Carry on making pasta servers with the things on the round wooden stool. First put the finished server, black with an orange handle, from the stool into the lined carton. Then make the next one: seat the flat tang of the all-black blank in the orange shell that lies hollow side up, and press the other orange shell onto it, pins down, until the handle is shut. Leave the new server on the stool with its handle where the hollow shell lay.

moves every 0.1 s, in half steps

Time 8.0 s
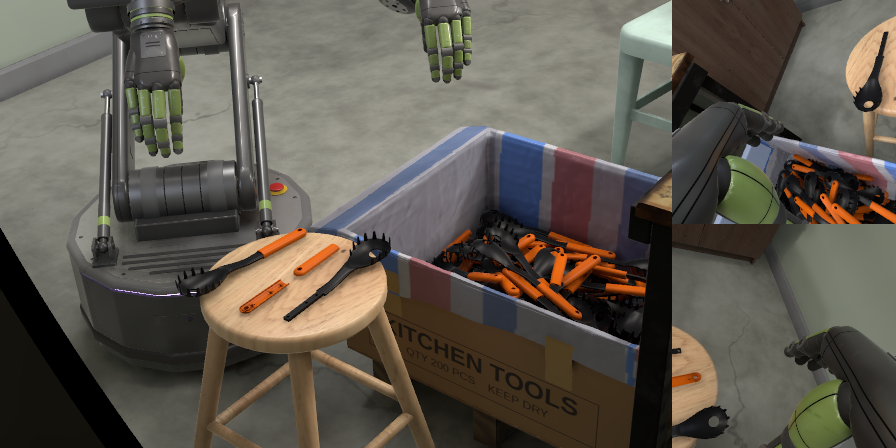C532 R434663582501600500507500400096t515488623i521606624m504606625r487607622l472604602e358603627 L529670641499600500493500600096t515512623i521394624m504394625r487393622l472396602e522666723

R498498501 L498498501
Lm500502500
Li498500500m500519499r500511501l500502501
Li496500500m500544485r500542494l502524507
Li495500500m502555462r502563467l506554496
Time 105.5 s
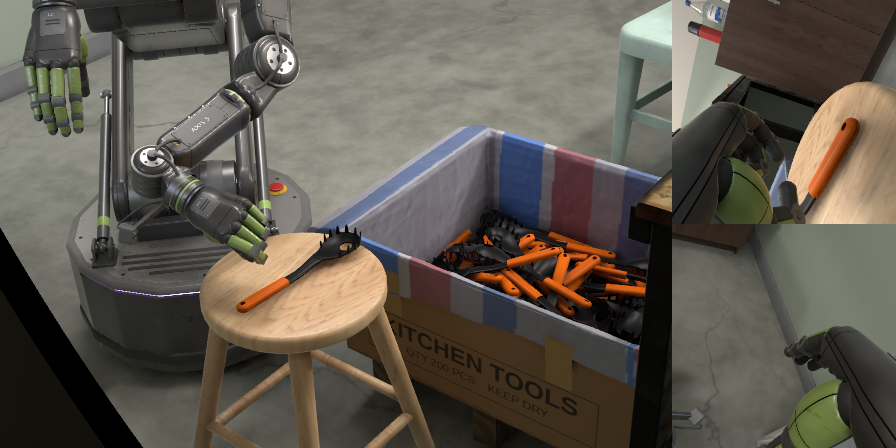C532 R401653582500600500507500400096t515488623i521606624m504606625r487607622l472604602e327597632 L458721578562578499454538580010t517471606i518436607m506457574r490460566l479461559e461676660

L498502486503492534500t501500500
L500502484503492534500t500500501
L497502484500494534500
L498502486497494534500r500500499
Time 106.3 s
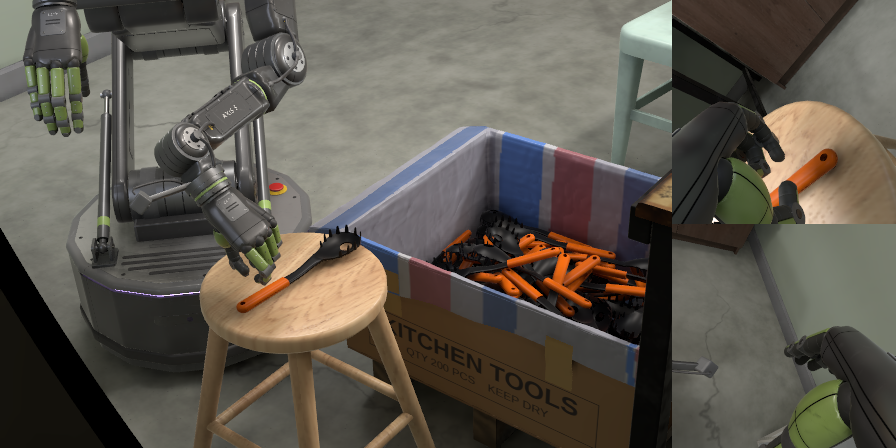C532 R402653582500600500507500400096t515488623i521606624m504606625r487607622l472604602e327597632 L455724572515599502434508574010t517471607i518435608m506457574r490460566l479461560e465675659

L502506493494494531500
L500518494495496519500
L499526496
L497518497
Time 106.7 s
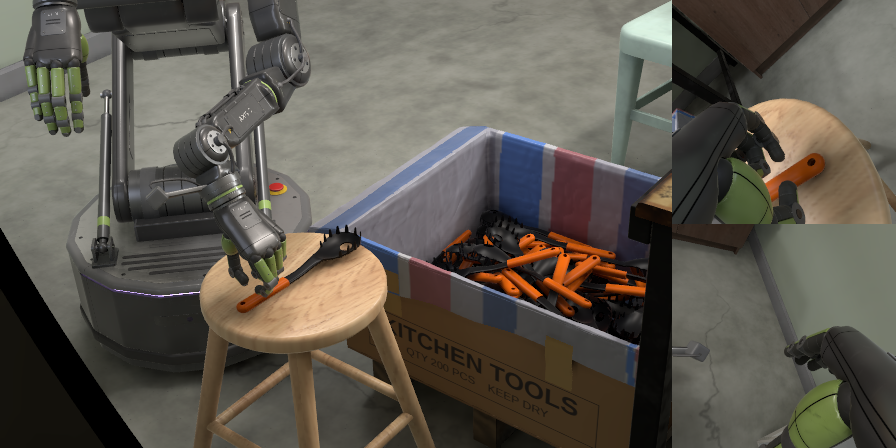C532 R402653582500600500507500400096t515488623i521606624m504606625r487607622l472604602e327597632 L454728570499600500431500572010t517471607i518435608m506457574r490460566l479461560e466676660

L499504498
hold
hold
L500498500t500495500i500506500
hold
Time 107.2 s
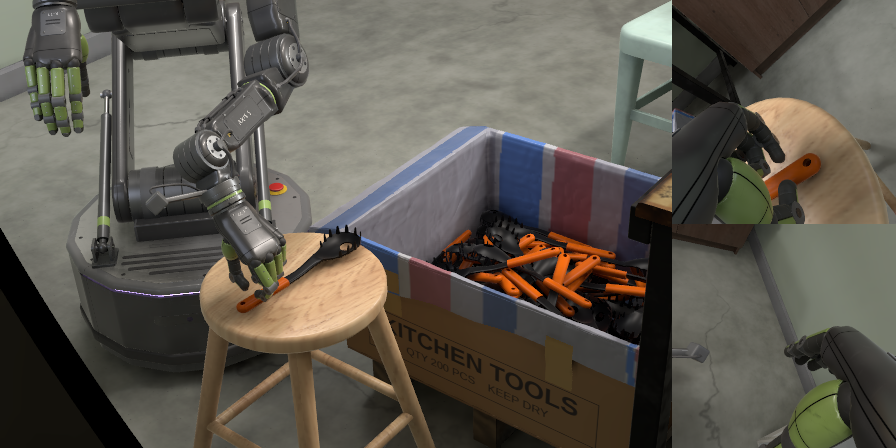C532 R402653582500600500507500400096t515488623i521606624m504606625r487607622l472604602e327597632 L454729569500600500431500572006t517469607i518438609m506457574r490460566l479461560e465675660

L500500500i501506500
Lt500498500i501506500
L500500500i501506500
L501500502t500498499i500506499
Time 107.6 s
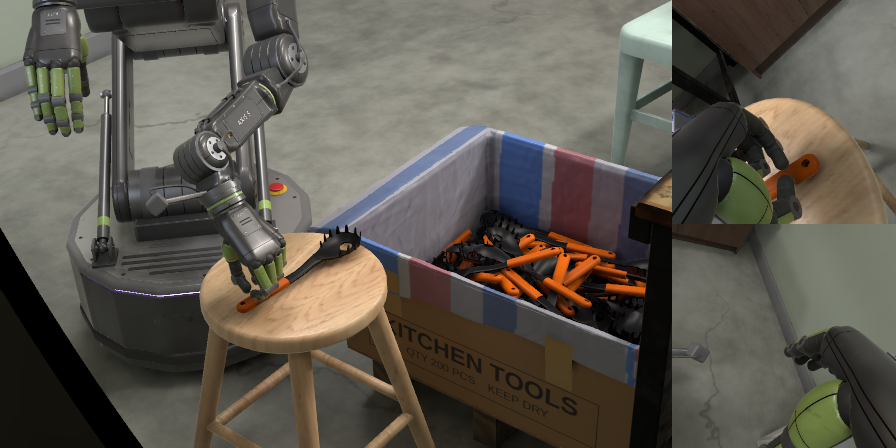C532 R402653582500600500507500400096t515488623i521606624m504606625r487607622l472604602e327597632 L454729569500600500431500572000t517465607i519445609m506457574r490460566l479461560e465675660

L501500502t500497500i500505499
L501502502t500497500
L500504500t500497500
L498506501t500496500
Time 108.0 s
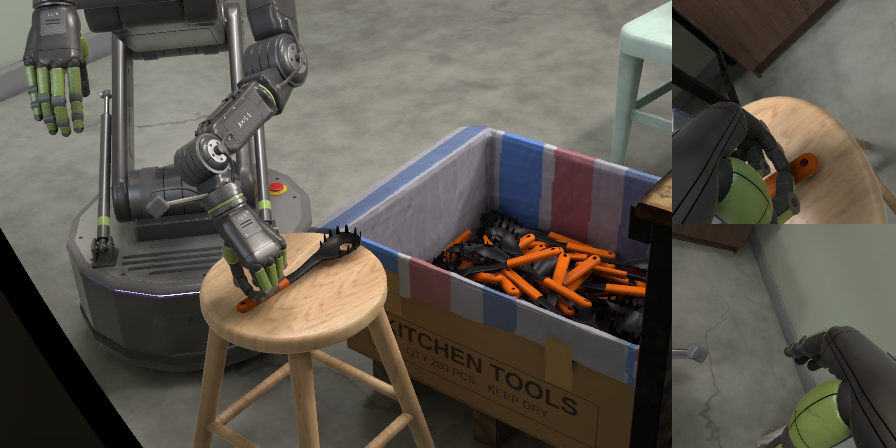C532 R402653582500600500507500400096t515488623i521606624m504606625r487607622l472604602e327597632 L454730569500600500431500572000t517462607i519449608m506457574r490460566l479461560e465675660

L500508503t500496500
L500512503t500495500
L501516504t502491494i502509494m500500499r500500499l500500498
L501520504t503482487i504517487m500500497r500500497l501500497
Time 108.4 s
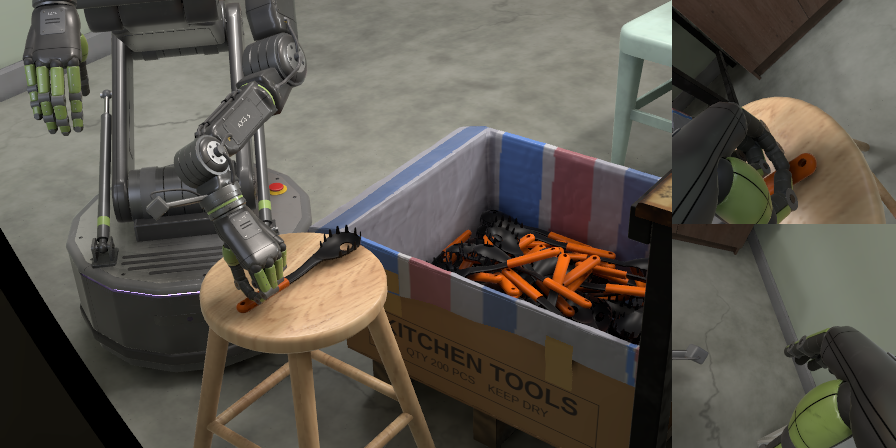C532 R401653583500600500507500400096t515488623i521606624m504606625r487607622l472604602e327597632 L454731569500600499431501572000t517459605i519449606m506457574r490460565l478461559e464675660

L501524507t505476480i506523480
L501526507t505476482i506523482m500500497r500500497l501499497
L501530510m500500497r500500497
L501532510m500500497l500500498
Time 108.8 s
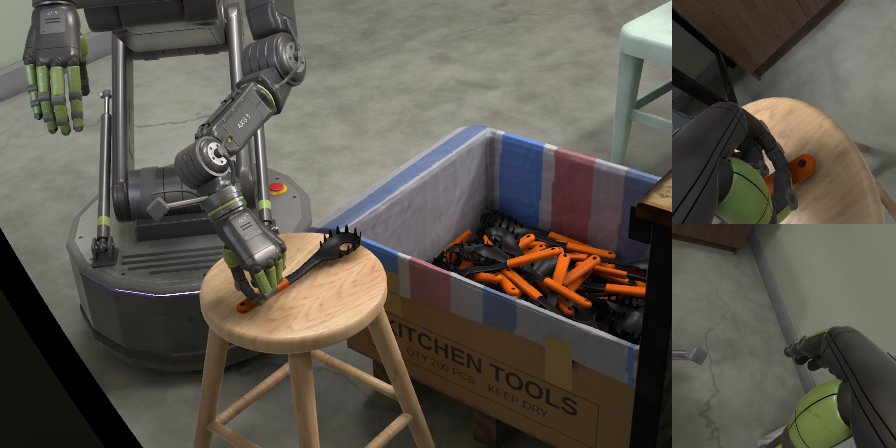C532 R401652583500600500507500400096t515488623i521606624m504606625r487607622l472604602e327597632 L454731569500600498431502572000t517459605i519449606m506456570r490460561l479460556e464675660

Lm500500497r500500497l500500498
Lm500500497l500500498
Lm500500497r500499497l500499498
Lm500500497l500499498
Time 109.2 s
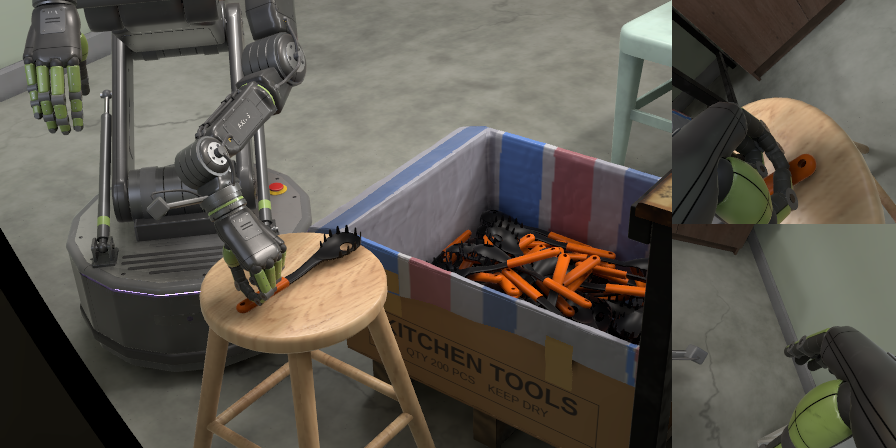C532 R401652583500600500508500400096t515488623i521606624m504606625r487607622l472604602e327597632 L454731569500600497431502572000t517459605i519449606m506456566r490459558l478460553e464675660

Lm500500497r500499498l500499498
Lm500499498r500499498
Lm500499498l500499499
L501526510m500499499r500499499
L501518507r499498499
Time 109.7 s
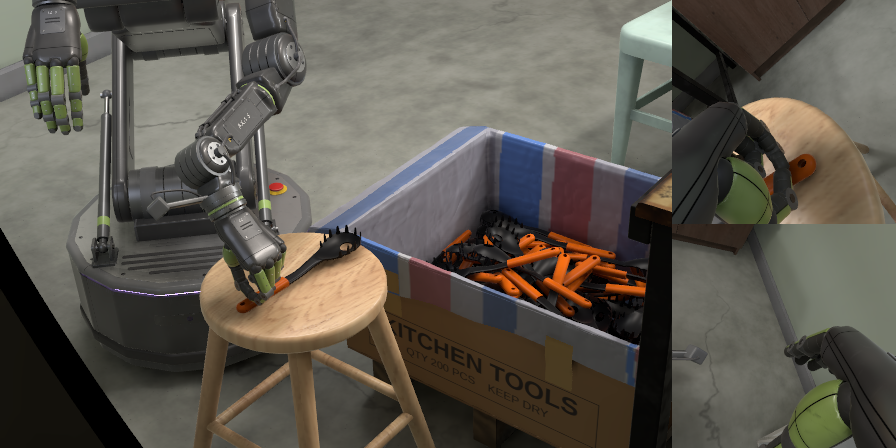C532 R401652583500600500507500400096t515488623i521606624m504606625r487607622l472604602e327597632 L454731569500600498431501572000t517459605i519449606m506455563r490458556l478458551e464675660

L501508507
L501500507
L501494504t505476481
L501488504t505475480
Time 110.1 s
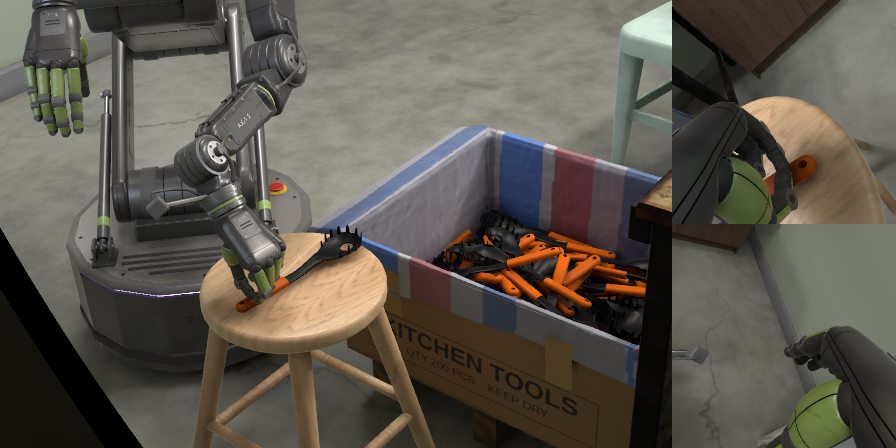C532 R401653582500600500507500400096t515488623i521606624m504606625r487607622l472604602e327597632 L454731569500600500431500572000t517459606i519450607m506455563r490457556l478458551e464675660

L500488503t504477483i505520483e507496496
Lt504480486i504518486r500500501
Li504517486m500500501l501501501
Lr500501501
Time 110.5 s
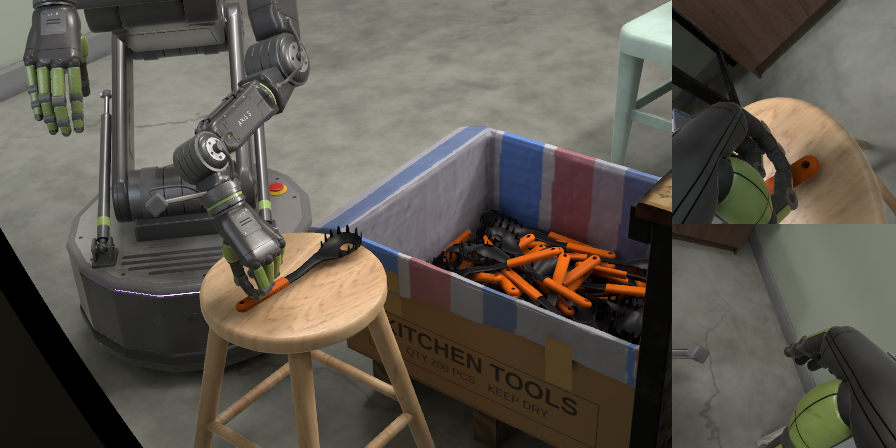C532 R402653582500600500508500400096t515488623i521606624m504606625r487607622l472604602e327597632 L454729569500600500431500572000t517459606i520450607m506455563r490457557l478459552e465675660

Li504518486m500500502r500501501
Lt504478484i504519484m500500501
L503496503t504480484i504518485
L508494506t502490492i502507492m500500502r500500502l500500502
L514494514t500508498i499489499m500501507r500501506l501502506
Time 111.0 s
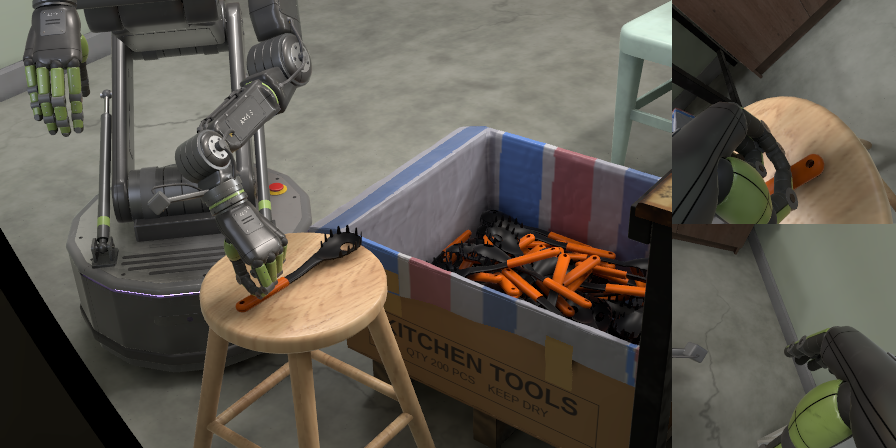C532 R402653582500600500507500400096t515488623i521606624m504606625r487607622l472604602e327597632 L455729570500600500431500572000t517459605i519449607m506455566r490458558l478459553e466675660

L520494520t499519501i497479501m500501505r500501505l500501504
L522496523i497479503
L522498523t499513502m500500502r500500502l500500502
L517498517i500496500m500500504r500500502l501501503
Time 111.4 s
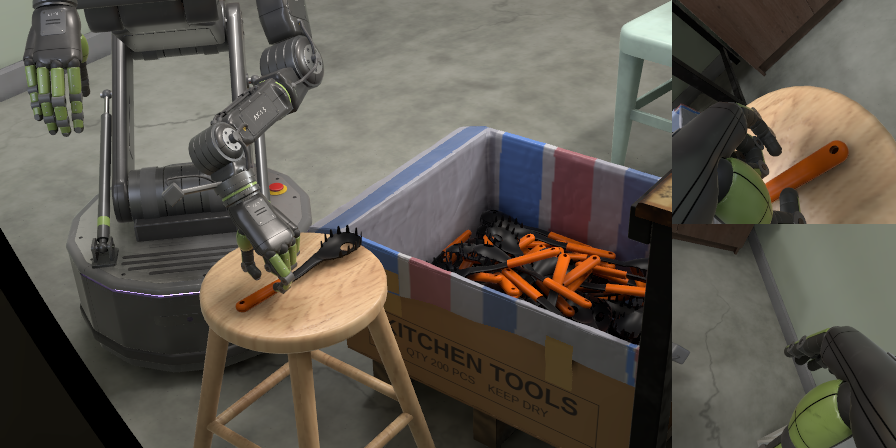C532 R402653582500600500508500400096t515488623i521606624m504606625r487607622l472604602e327597632 L460729575500600500431500572020t516477607i517428608m506456571r490459563l478460558e471679665

L512498511r500500502
L505498506i500501499r500500502
Lt501499500
L501498502i500501500r500501501
hold
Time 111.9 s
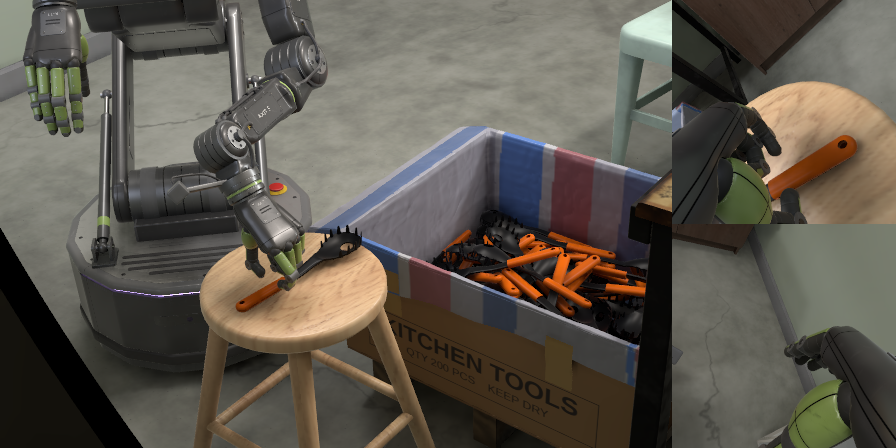C532 R402653582500600500507500400096t515488623i521606624m504606625r487607622l472604602e327597632 L461729576500600500431500572020t517477607i517429608m506456574r490460566l479461560e473679666

Li500501500
L500488503
L500460503
L498432510
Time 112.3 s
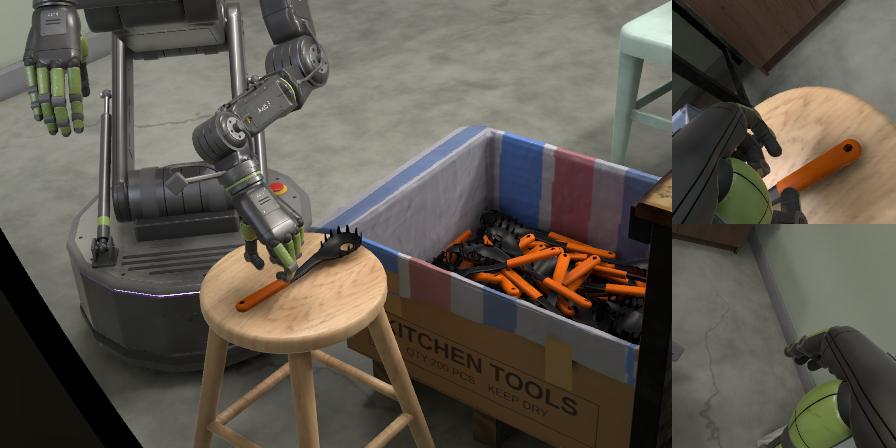C532 R402653582500600500507500400096t515488623i521606624m504606625r487607622l472604602e327597632 L461723576500600500431500572019t517477607i517429608m506456574r490460566l479461560e473679666

L493412526
L491412542
L489426543e516502507
L493448535
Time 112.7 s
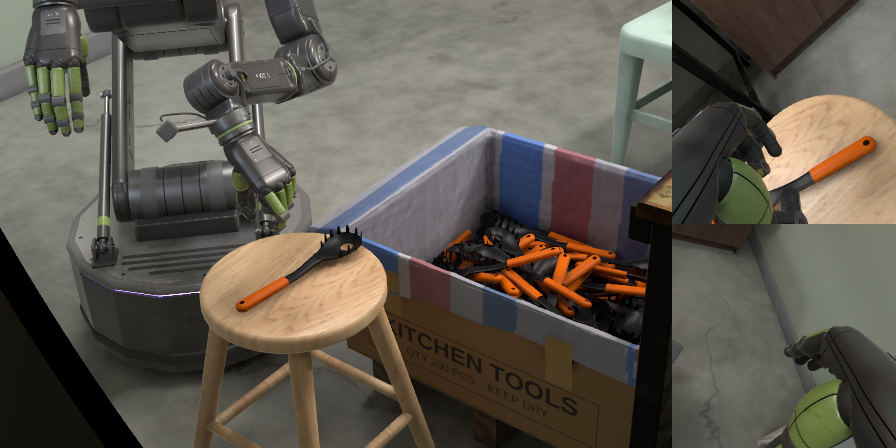C532 R402653582500600500508500400096t515488623i521606624m504606625r487607622l472604602e327597632 L459706584500600499431500572019t517477607i517429608m506456574r490460566l479461560e477680668

L495474519
hold
hold
hold
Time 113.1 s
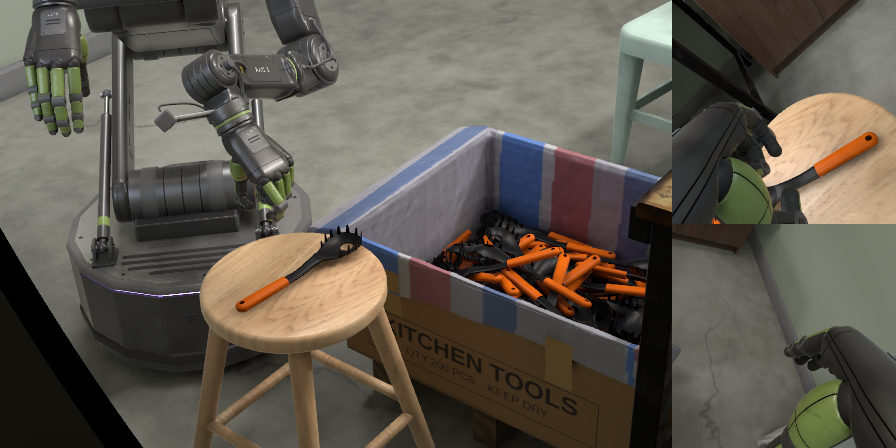C532 R402653582500600500507500400096t515488623i521606624m504606625r487607622l472604602e327597632 L459705586500600500431500572019t517477607i517429608m506456574r490460566l479461560e477680668

hold
hold
hold
hold
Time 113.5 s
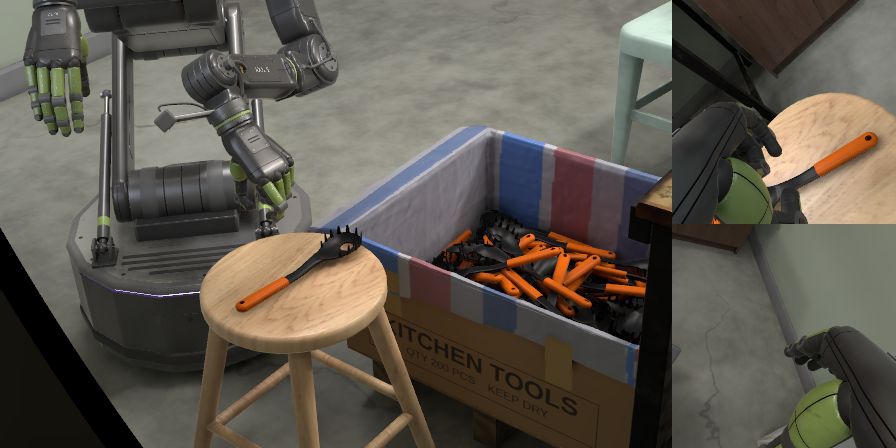C532 R402653582500600500508500400096t515488623i521606624m504606625r487607622l472604602e327597632 L459705586500600500431500572019t517477607i517429608m506456574r490460566l479461560e477680668

done
